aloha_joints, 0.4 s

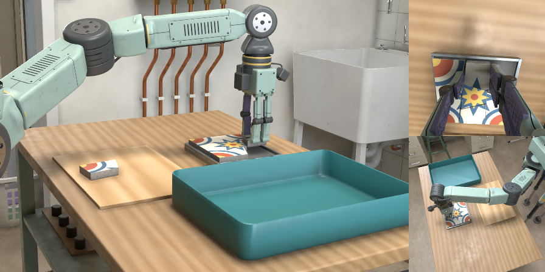R joints -40 112 94 61 69 97 -22, 850 89 54, 0 0 -100, 1 -100 0, 42. Torso joints 548. Base. Camera 89 -1000 409, 48 83 -27, 87 -50 3
[-0.697, 1.947, 1.649, 1.065, 1.202, 1.685, -0.382, 0.35, 0.548, 0.000, 0.000, 0.000]

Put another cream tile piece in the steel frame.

[-0.701, 1.948, 1.660, 1.087, 1.213, 1.679, -0.395, 0.27, 0.548, 0.000, 0.000, 0.000]
